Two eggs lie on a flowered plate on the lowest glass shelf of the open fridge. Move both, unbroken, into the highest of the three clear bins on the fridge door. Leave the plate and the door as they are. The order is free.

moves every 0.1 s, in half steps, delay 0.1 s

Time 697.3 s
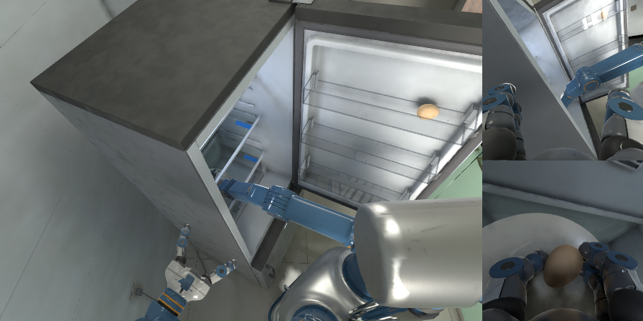C555 R422773411440557556555479581036t500471615i515530617m484529617e503697340 L456658295551511585578536449114t500572616i515429617m485429617e490616219

R523466477
R532468467
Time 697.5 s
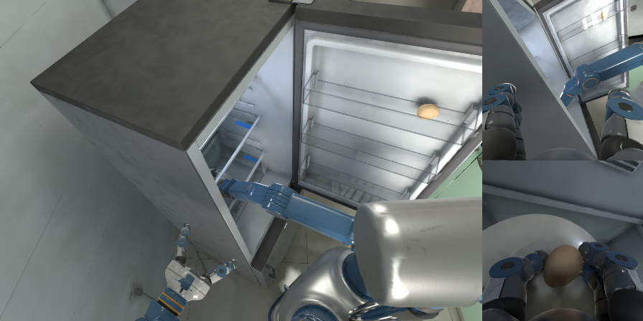C555 R423770410439557556555479581036t500471615i515530617m484529617e503692340 L456658295551511585578536449114t500572616i515429617m485429617e490616219

R521478477
R507494491
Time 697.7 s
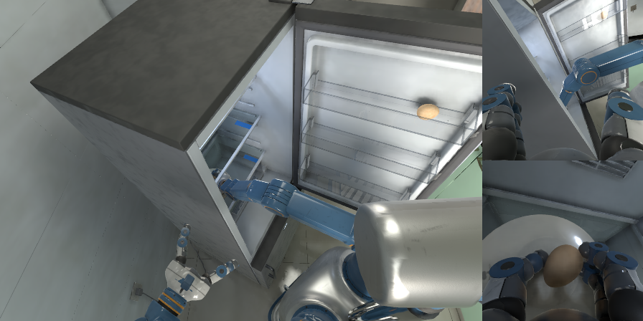C555 R427767407439557556555479581036t500471615i515530617m484529617e503684339 L456658295551511585578536449114t500572616i515429617m485429617e490616219

hold
hold
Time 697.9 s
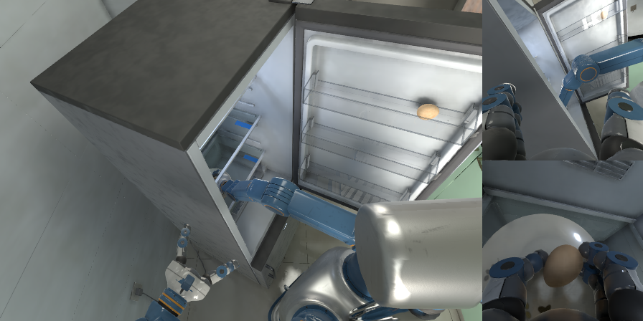C555 R427766405439557556555479581036t500471615i515530617m484529617e503682339 L456658295551511585578536449114t500572616i515429617m485429617e490616219

hold
L502498498
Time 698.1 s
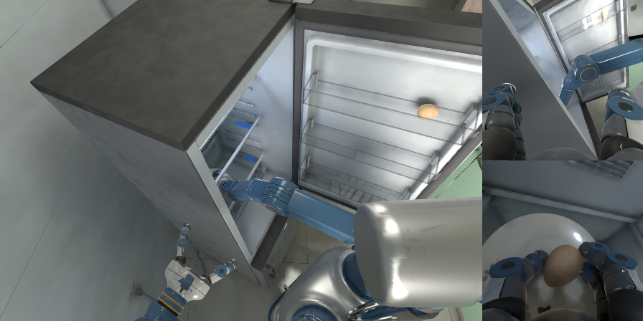C555 R427766406440557556554479581036t500471615i515530617m484529617e503682339 L456658295551511585578536449114t500572616i515429617m485429617e490616219

R511490488
R530476468
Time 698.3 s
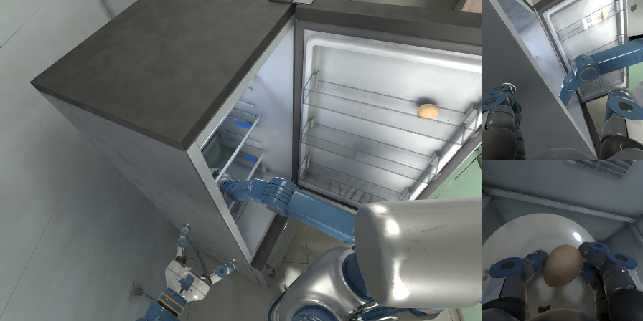C555 R427766405440557556555479581036t500471615i515530617m484529617e503682339 L456658295551511585578536449114t500572616i515429617m485429617e490616219

R550462449497500496500
R563456441497496492500e519408477
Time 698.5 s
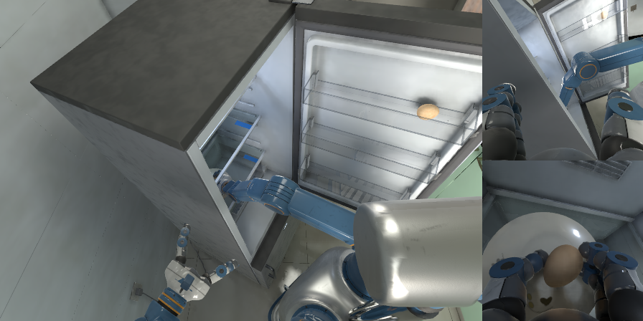C555 R430764403440557556555479581036t500471615i515530617m484529617e504677338 L456658295551512585578536449114t500572616i515429617m485429617e490616219

R573454442494490489500e535402487
R580454447489484481500
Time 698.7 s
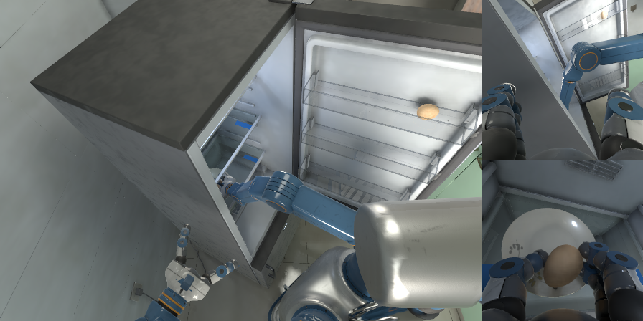C555 R437759396440559554553478582036t500471615i515530617m484529617e506666335 L456658295551511585578536449114t500572616i515429617m485429617e490616219

R582450453489480477500
R583446457489478475500
